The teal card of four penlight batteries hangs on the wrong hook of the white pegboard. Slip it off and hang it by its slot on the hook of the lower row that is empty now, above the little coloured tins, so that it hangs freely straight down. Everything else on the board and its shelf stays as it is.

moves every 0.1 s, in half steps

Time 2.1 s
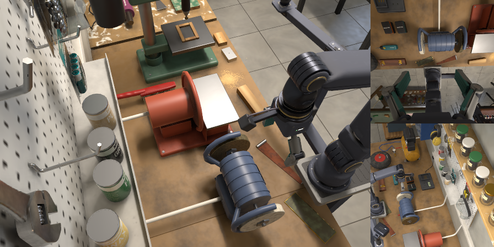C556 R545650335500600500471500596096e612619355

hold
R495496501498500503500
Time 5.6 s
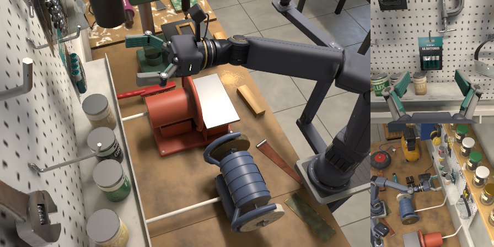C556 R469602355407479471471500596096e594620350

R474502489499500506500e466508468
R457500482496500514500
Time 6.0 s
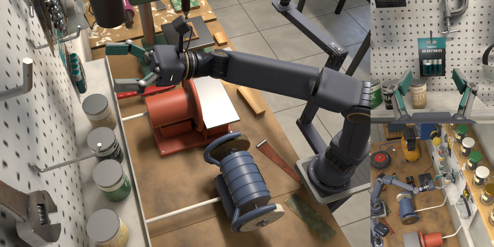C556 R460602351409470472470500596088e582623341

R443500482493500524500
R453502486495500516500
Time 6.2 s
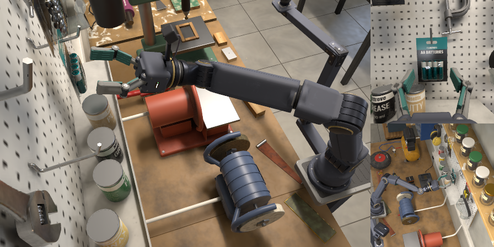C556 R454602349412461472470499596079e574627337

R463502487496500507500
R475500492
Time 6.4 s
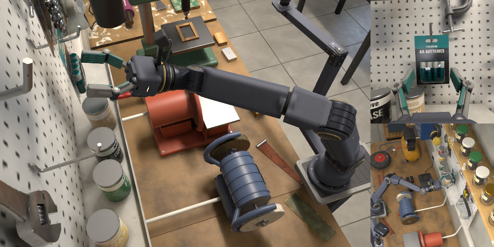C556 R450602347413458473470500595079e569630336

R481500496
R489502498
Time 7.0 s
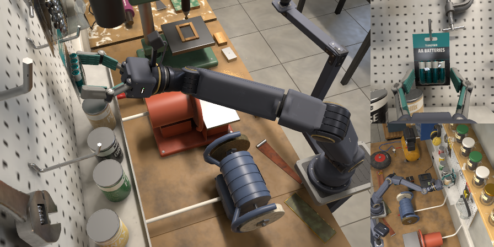C556 R447602347413458473470500596079e566631335

R500500500500500500460
hold
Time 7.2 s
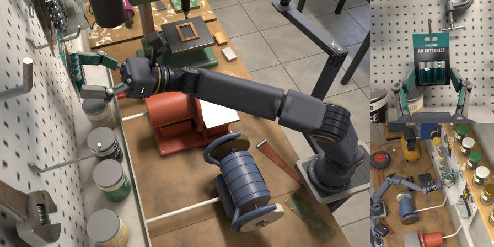C556 R447602347413458473470500596077e566631335

R500500500500500500460
R500500500500500500460
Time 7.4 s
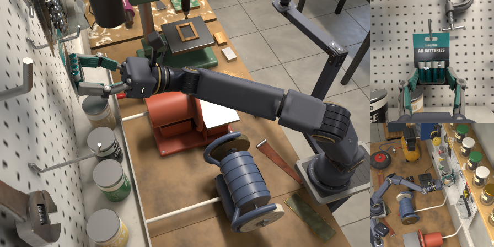C556 R447602347413458473470500596061e566631335

R500500500500500500460
R500500500500500500490
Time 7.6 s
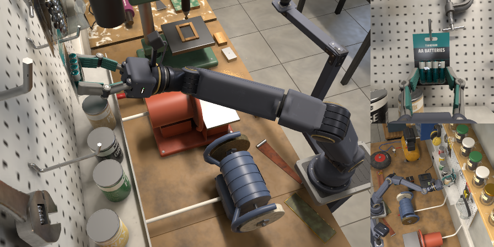C556 R447602347413458473470500596061e566631335

R500500500500500500490
R500500500500500500490
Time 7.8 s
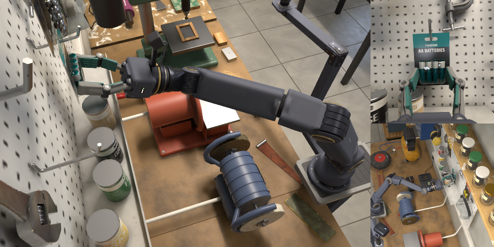C556 R447602347413458473470500596060e566631335

hold
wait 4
R506500501502500497500
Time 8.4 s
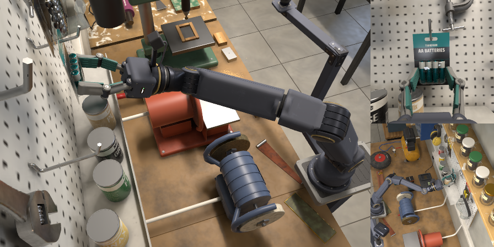C556 R447602347413458473470500596060e566631335

R514500504503500490500
R522496506507500481500
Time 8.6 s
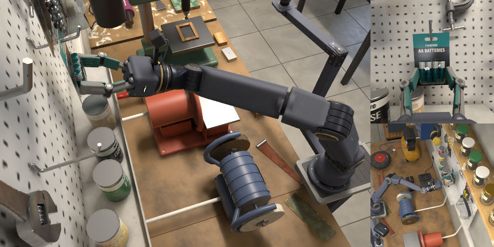C556 R449602347412462473470500596060e569630336

R526494506509500473500
R532492510510500468500
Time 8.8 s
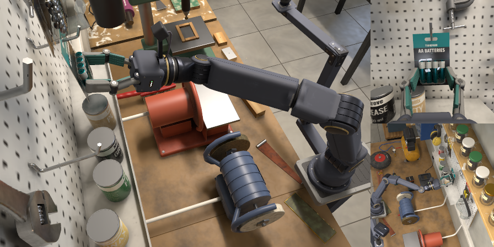C556 R452602348408472472470500596060e573627338

R533488511511500467500
R533486511511500467500
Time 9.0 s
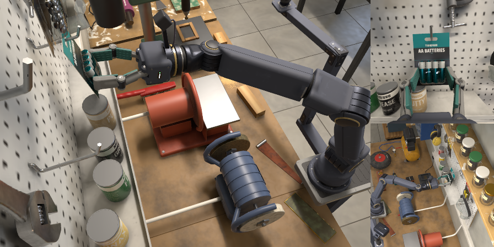C556 R454601349406482471470500595060e578625341

R534484513511500467500
R532484512511500467500
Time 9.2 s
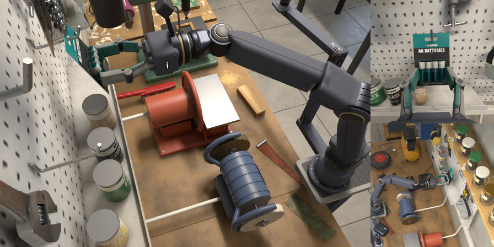C556 R458599350405495470470500595060e580624342

R530484513511500467500
R525486508507500472500
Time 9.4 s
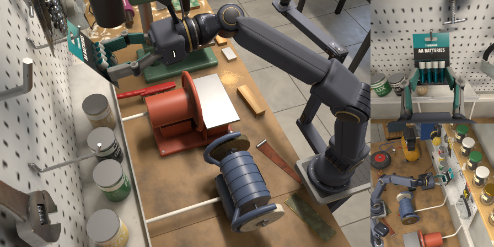C556 R463597351405513471470500595060e577625342

R519488507505500480500
R513492505504500489500
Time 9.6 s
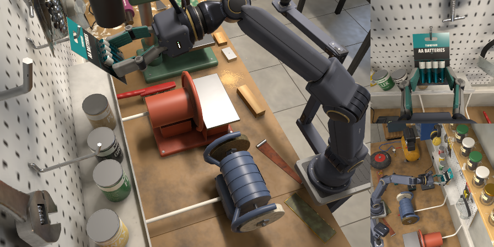C556 R465596352407522471471500596060e575626344

R508496502503500495500
R504496500
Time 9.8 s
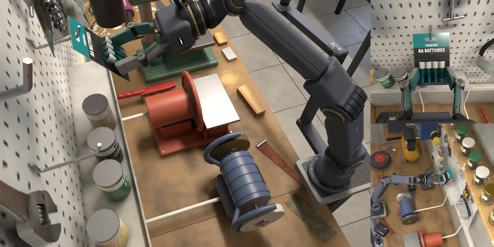C556 R466596353407524472471500596060e574626344

R504494500
R505490503
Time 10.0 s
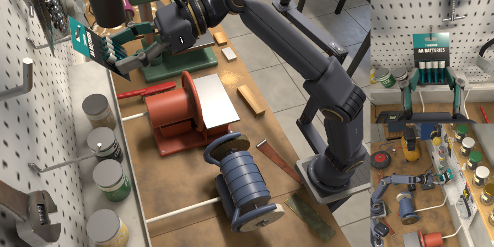C556 R466595352407524472471500596060e573626344

R508488502
R508486502
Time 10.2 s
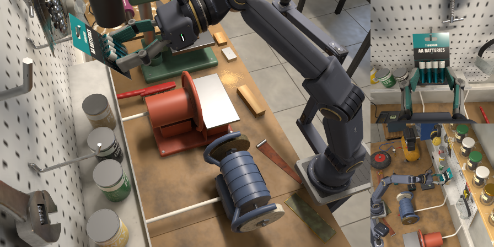C556 R467594353407525472471500596060e573626345

R510482503
R511480504
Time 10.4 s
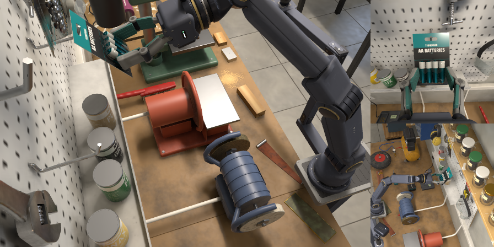C556 R467593353407525472471500596060e572627346

R516480500
R527484486
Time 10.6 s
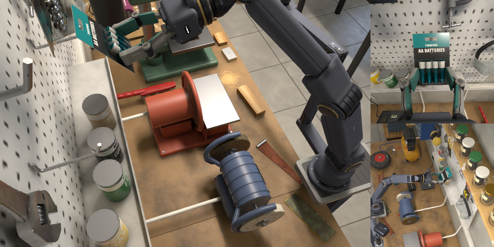C556 R469590353407524472471500596060e573626346

R540490468
R551496446499500497500
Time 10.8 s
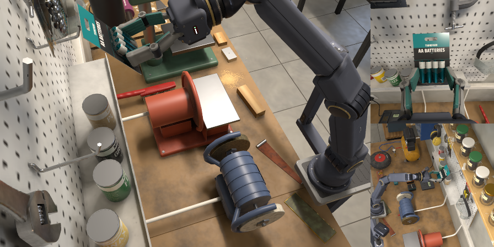C556 R474589350407524472471500596060e579624344

R556502426e593474500
R551502414502500497500e586480519
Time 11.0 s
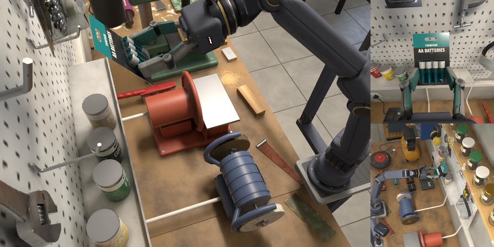C556 R478589344407525472471500596060e589621344

R546500407503498495500
R540500403
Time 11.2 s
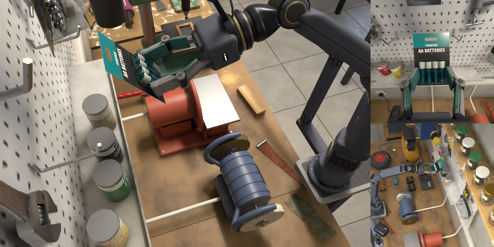C556 R484589332408527472471500596060e596620346

R533498401501500494500e512498503
R527494397e493502477
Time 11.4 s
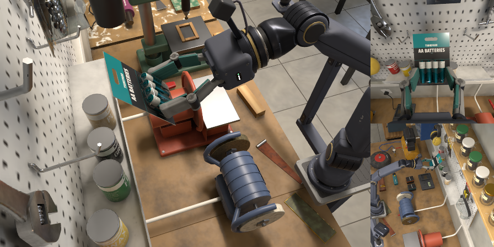C556 R488589321408529472471500596060e597620347

R515492404502500497500
R502494410
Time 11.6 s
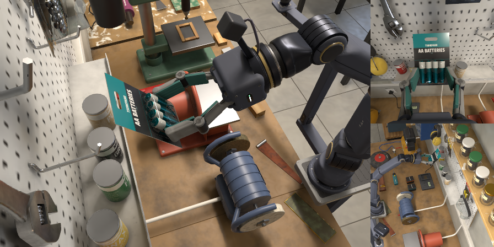C556 R490588310409530472471500596060e595620342

R489498428501498498500
R482502452
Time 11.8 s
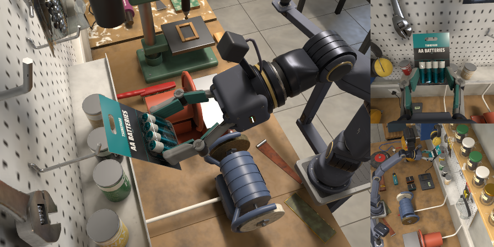C556 R489588302409531472471500596060e591622335

R482506475
R489502491
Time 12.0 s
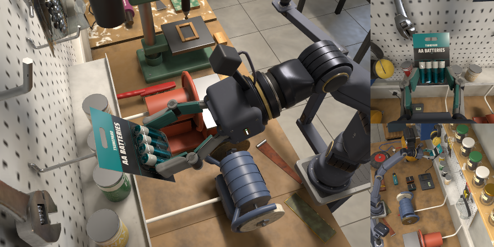C556 R487588299409531472471500596060e588623333

R497500498
hold
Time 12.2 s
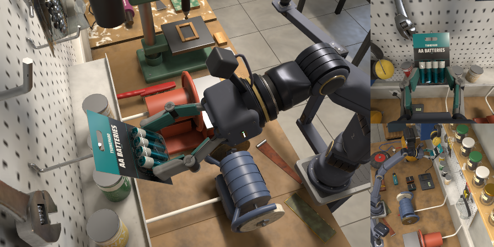C556 R486588299409531472470500596060e588624332

hold
hold
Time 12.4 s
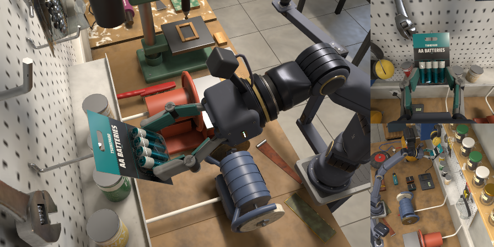C556 R486588299409531472470500595060e588624332

Re498498508
hold
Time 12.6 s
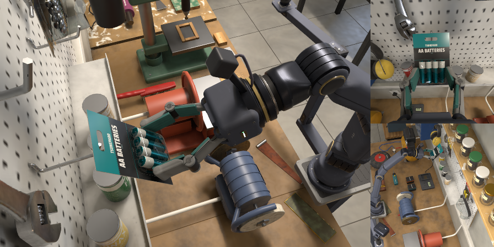C556 R486588299409531472470500596060e588623333

Re495498516
Re495496520
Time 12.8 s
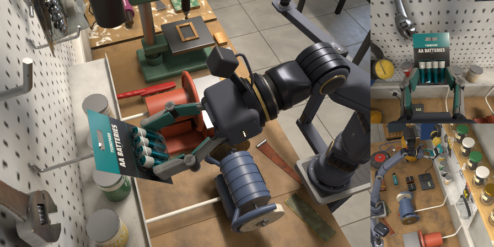C556 R486589299409531472470500596060e588623333

hold
Re495498520
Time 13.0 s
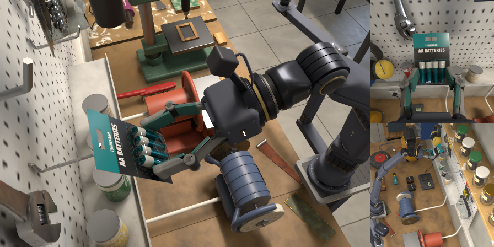C556 R486588299409531472470500596060e587623336

hold
Re494498515
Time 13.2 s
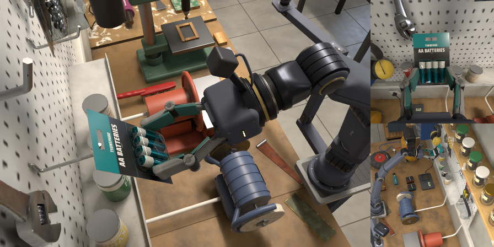C556 R486588299409531472470500595060e587623338

hold
Re494500515
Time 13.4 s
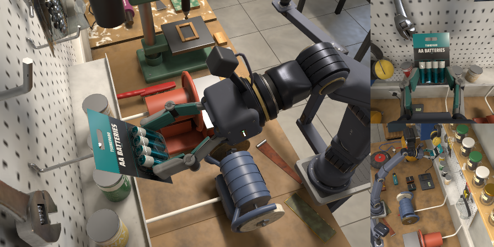C556 R486588299409531472470500596060e586623339

hold
Re493500512
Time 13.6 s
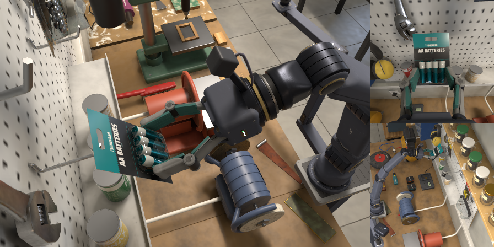C556 R487588299409531472470500596060e586623340

hold
Re491500511
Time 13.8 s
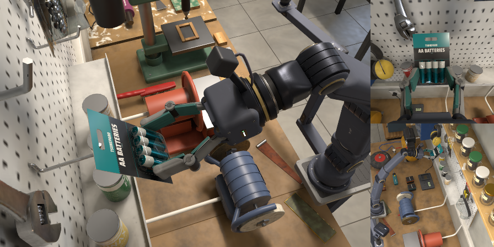C556 R487588299409531472470500596060e585623341

hold
Re490502513
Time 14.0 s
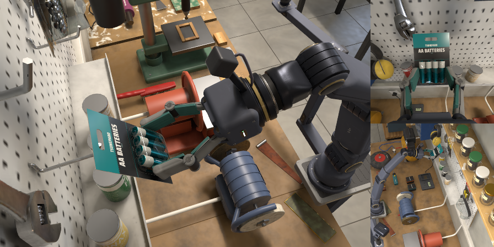C556 R487588299409531472470500596060e584623343

hold
Re488502512
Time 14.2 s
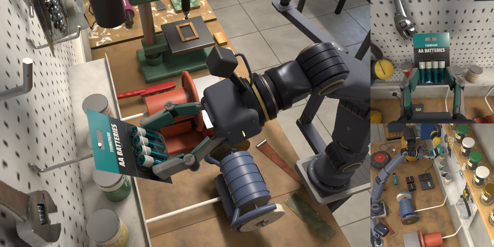C556 R486588299409531472471500596060e583623344

R501500498e487502513
Re482504519
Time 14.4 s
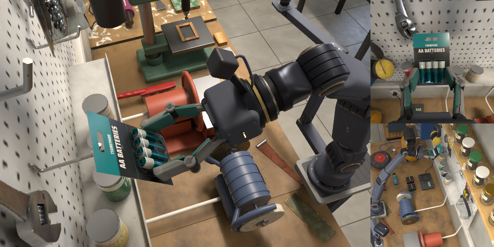C556 R486589299409531472471500596060e582623345

hold
Re484504511
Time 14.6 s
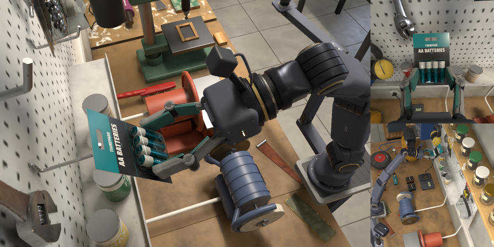C556 R486588299409531472471500596060e581623346

Re480506514
Re473508519
Re465510523
